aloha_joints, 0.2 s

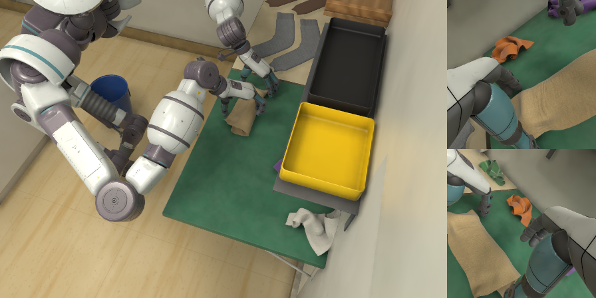R joints 105 34 -62 120 49 -86 50, 705 23 903, 7 4 -100, 91 42 8, 95, tips 21 0 153, 30 115 155, 6 116 155. L joints 127 62 -97 124 53 -66 68, 709 212 826, 1 -1 -100, -100 7 -1, 112, tips 22 8 153, 30 -124 155, 6 -124 154. Torso joints 284. Base. Camera 931 -805 1918, -19 53 -83, 95 32 -1
[2.215, 1.076, -1.696, 2.161, 0.918, -1.159, 1.182, 0.94, 0.022, 0.008, 0.153, 0.030, -0.124, 0.155, 0.006, -0.124, 0.154, 1.825, 0.594, -1.086, 2.099, 0.851, -1.498, 0.877, 0.80, 0.021, 0.000, 0.153, 0.030, 0.115, 0.155, 0.006, 0.116, 0.155, 0.284, 0.000, 0.000, 0.000]

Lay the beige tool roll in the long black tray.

[2.207, 1.075, -1.697, 2.160, 0.909, -1.154, 1.185, 0.94, 0.022, 0.008, 0.153, 0.029, -0.124, 0.155, 0.006, -0.124, 0.154, 1.825, 0.595, -1.086, 2.099, 0.851, -1.498, 0.877, 0.80, 0.021, 0.000, 0.153, 0.030, 0.115, 0.155, 0.006, 0.116, 0.155, 0.284, 0.000, 0.000, 0.000]
